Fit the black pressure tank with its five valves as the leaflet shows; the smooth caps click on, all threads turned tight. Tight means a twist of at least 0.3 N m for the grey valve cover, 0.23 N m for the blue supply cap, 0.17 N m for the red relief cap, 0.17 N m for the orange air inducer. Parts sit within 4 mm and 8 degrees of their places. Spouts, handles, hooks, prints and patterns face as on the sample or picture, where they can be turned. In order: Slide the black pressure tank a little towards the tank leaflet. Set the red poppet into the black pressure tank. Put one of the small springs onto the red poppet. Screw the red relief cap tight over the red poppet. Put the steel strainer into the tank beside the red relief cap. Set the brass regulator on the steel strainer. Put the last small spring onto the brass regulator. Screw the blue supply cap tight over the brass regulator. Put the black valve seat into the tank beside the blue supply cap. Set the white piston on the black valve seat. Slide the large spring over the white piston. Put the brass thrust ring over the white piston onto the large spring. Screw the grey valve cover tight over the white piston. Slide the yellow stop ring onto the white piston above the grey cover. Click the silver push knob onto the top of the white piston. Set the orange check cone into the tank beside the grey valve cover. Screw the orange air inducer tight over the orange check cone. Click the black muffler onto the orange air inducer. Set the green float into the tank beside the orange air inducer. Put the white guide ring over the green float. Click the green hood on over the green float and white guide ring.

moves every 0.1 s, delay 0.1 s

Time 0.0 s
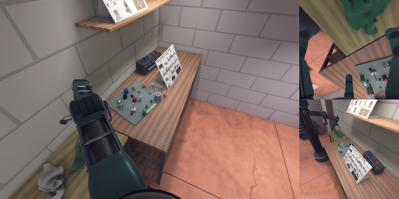C544 R422651356500600500501500600148t500416653i573542653m427542653e455573320

hold
R498500504502499502500
R494500510504497504500
R490498516507494507500
R487497520509491509500
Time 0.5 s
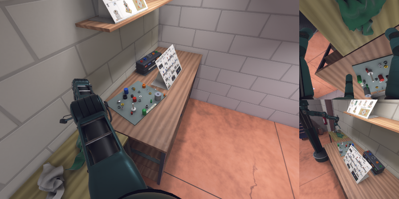C544 R420651359496600504498496600148t500416653i573542653m427542653e455574320

R486494523511489510500e501518499
R487495521511488509500e503526497
R488494519510488509500
R488492519511487510500
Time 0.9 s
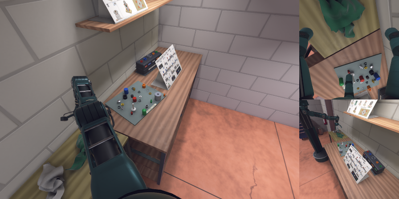C544 R414649368481597517483480597148t500416653i573542653m427542653e456581319

R486488520513484511500
R487487519514481510500
R488484517515480509500
R490484513515479508500
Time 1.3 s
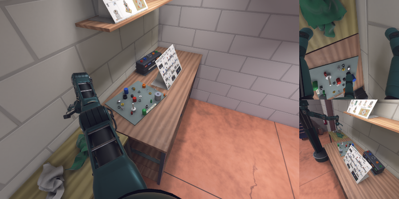C544 R408643376462589527465459585148t500416653i573542653m427542653e457586319

R492485510514479507500
R494484508514478506500
R497485505514477505500
R499486501514476503500
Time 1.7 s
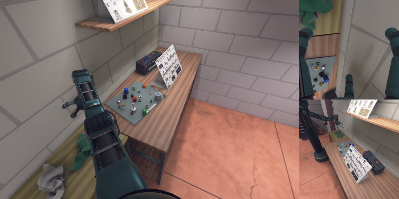C544 R405636381443577529445438556148t500416653i573542653m427542653e460593317

R501488499514476502500
R503489497513475500500
R505490495512475498500
R507492493512475497500
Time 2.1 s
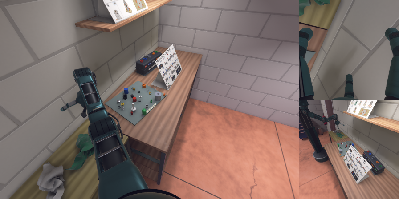C544 R405631380434572522432431525148t500416653i573542653m427542653e461597316

R510494492511474496500
R513496491510474495500
R515497491510475494500
R516498492510476493500
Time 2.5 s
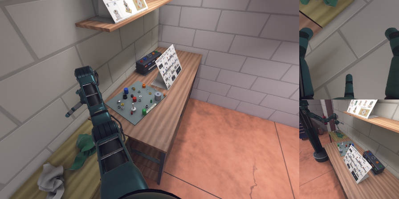C544 R411629375434574507426435483148t500416653i573542653m427542653e463602315

R516498496510476492500
R516499499511477492500
R517498502512478492500
R520499503513478491500
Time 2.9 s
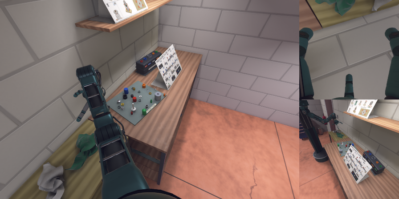C544 R417628374441581499429447453148t500416653i573542653m427542653e464604315

R522498504513477489500
R524498504513477487500
R526497505512479486500
R527497505511480485500
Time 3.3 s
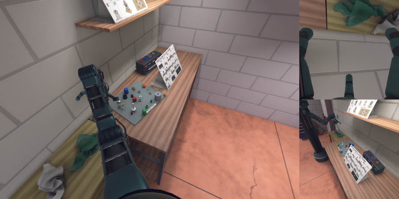C544 R428628376458591498445473421148t500416653i573542653m427542653e466607314

R528496505511481484500
R531495505511482483500
R534493505511482482500
R534491505510483482500
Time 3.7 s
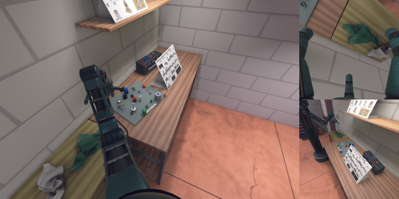C544 R440626378478598503462495408148t500416653i573542653m427542653e468609313

R530491503508487484500
R523492502506491487500
R517495501504493490500
R511496500503495494500
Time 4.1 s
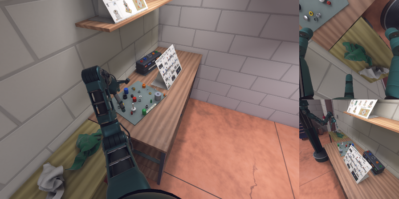C544 R453622380500599512482512402148t500416653i573542653m427542653e470612311

R505498500502498497500
hold
hold
hold
B500500496
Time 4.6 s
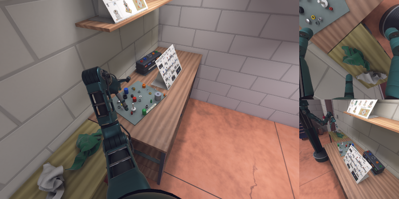C544 R454622380502599514484514402148t500416653i573542653m427542653e470613311

B501500490
B502500481
B504500472
R502500501 B505500463
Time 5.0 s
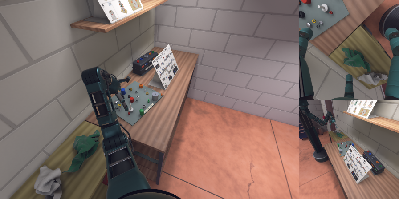C544 R454622380502599514484514402148t500416653i573542653m427542653e469613311

B505500456
B506500449
R501500500 B507500443
B507500437
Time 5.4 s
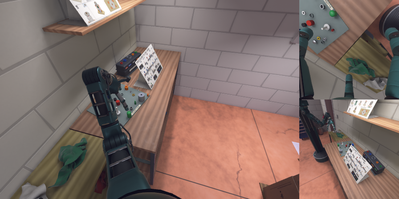C544 R455622380502599514484514402148t500416653i573542653m427542653e468613310

B508499432
R501500500 B509499427
B509499422
B509499420
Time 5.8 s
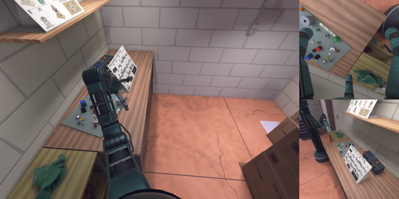C544 R455622380502599514484514402148t500416653i573542653m427542653e468613310

R501500500500501500500 B510499417
B511499415
R501499500 B510499414
B510499414
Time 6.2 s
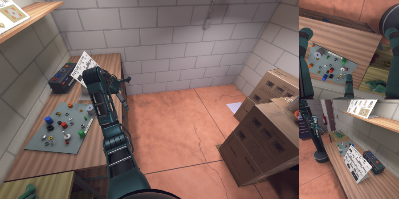C544 R455622380502599514483514403148t500416653i573542653m427542653e467613310

B510499415
B510499417
B509499420
B509499423
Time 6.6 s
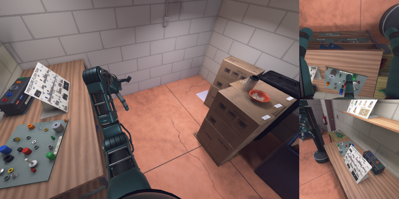C544 R455622380502599514483514402148t500416653i573542653m427542653e470613311

B509499427
B508499432
B507499438
R499500499 B507499444
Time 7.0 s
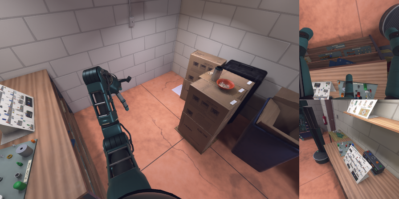C544 R455622380502599514483514402148t500416653i573542653m427542653e468613310

B506499450
B505499457
B504499465
B503500473
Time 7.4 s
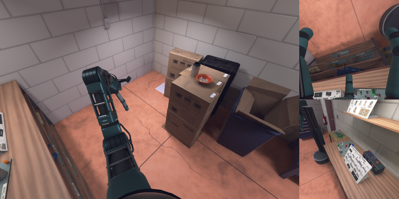C544 R455622380502599514483514403148t500416653i573542653m427542653e469613310

R499500499 B502500481
R498500499500499500500 B501500489
B501500497
B504500502
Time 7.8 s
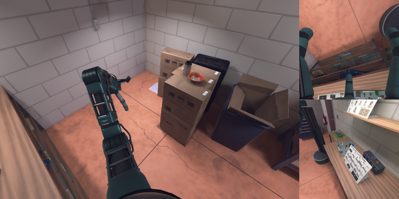C544 R454622380502599514484514402148t500416653i573542653m427542653e470613311

B508500505
B514500509
B519500513
B523500517
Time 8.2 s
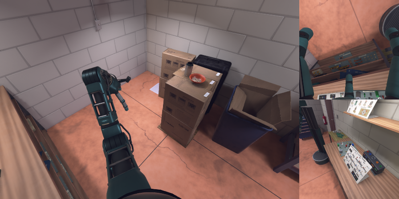C544 R454622380502599514484514402148t500416653i573542653m427542653e470613311

B528500519
B533500522
R499500500 B537501525
B541501528
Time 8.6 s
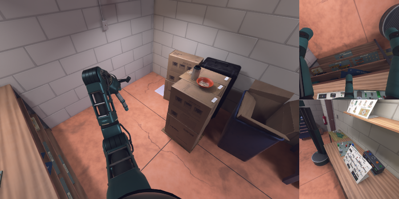C544 R454622380502599514484514402148t500416653i573542653m427542653e470613310

B546501529
B550501530
B553502534
B556502536
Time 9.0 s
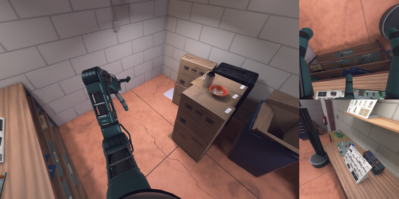C544 R454622380502599514484514402148t500416653i573542653m427542653e470613309

B560502538
B563503538
B566503541
R499501501 B568503541
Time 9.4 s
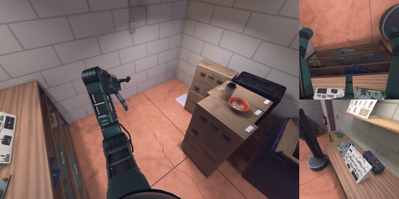C544 R454622380502599514484514402148t500416653i573542653m427542653e469613311

B570503541
B573503543
R499500500 B575504543
B576504544
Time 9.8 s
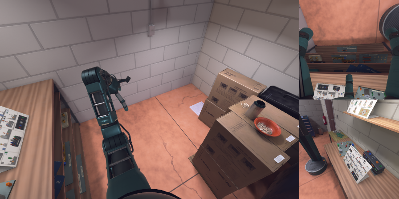C544 R454622380502599514484514402148t500416653i573542653m427542653e471613308

B576504544
B576504543
B577504544
B578504544
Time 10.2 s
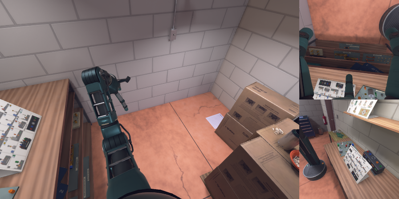C544 R454622380502599514484514402148t500416653i573542653m427542653e469613311

B578504545
B577504544
B576504543
B575503542
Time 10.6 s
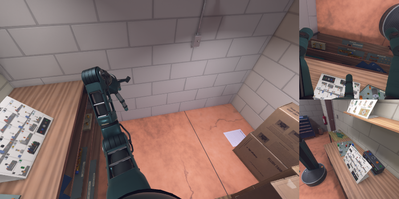C544 R454622380502599514484514402148t500416653i573542653m427542653e471613307

B573503542
B572503542
B569503542
B567503539
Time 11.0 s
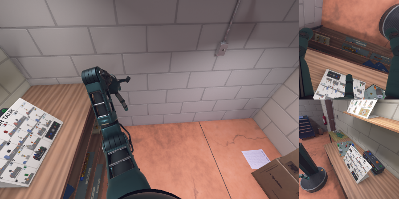C544 R454622380502599514484514402148t500416653i573542653m427542653e470613308

B564503538
B562503535
B559502533
B555502530
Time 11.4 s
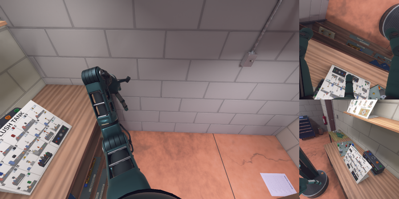C544 R454622380502599514484514402148t500416653i573542653m427542653e471613308

B551502529
B548502527
B544501523
R500499499 B539501520
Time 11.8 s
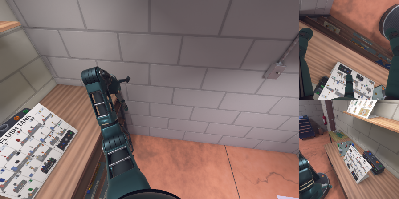C544 R454622380502599514484514402148t500416653i573542653m427542653e470613309

B535501518
R501499499 B531501517
B526501513
B521501509
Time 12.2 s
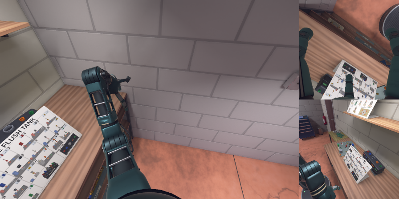C544 R454622380502599514484514402148t500416653i573542653m427542653e470613311

B517500507
B512500505
B507500504
hold
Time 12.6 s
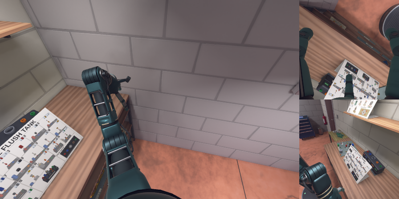C544 R454622380502599514484514402148t500416653i573542653m427542653e470613310

B501500507
R500499498 B502500515
B504500524
B505501530
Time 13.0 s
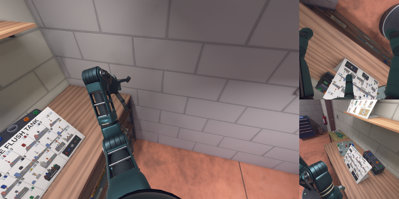C544 R454622380502599514484514402148t500416653i573542653m427542653e470613312

B507501537
R499500500 B508501543
B509501549
R499500500 B510501555
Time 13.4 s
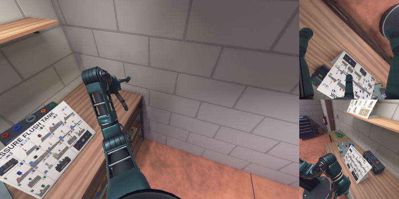C544 R454622380502599514484514402148t500416653i573542653m427542653e471613311

R499500500 B511501562
B512501567
R499500500 B513501572
B514501576
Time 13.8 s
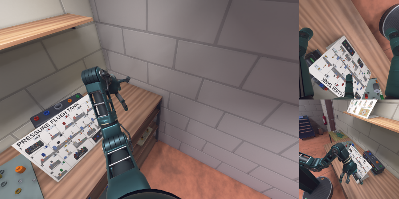C544 R454622380502599514484514402148t500416653i573542653m427542653e472613311

B514501579
B514502582
B515502583
R499500499 B515502585
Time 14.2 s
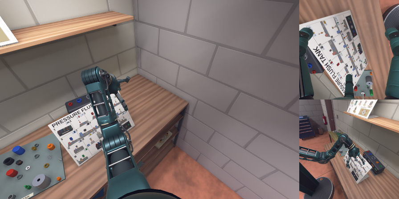C544 R454622380502599514484514402148t500416653i573542653m427542653e469613311

R499500500 B515502583
B515502584
B515502583
B514502581
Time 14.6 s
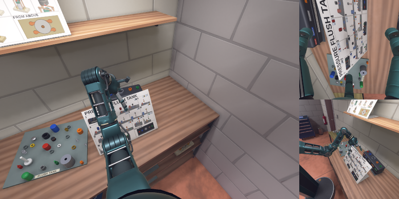C544 R454622379502599514484514402148t500416653i573542653m427542653e472613311

B514502578
B513502575
B512502571
R501500500 B511502566
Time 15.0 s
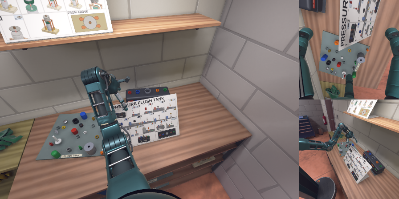C544 R454622379502599514484514402148t500416653i573542653m427542653e469613311

B511502562
B510502556
B508502548
R501500500 B506502541
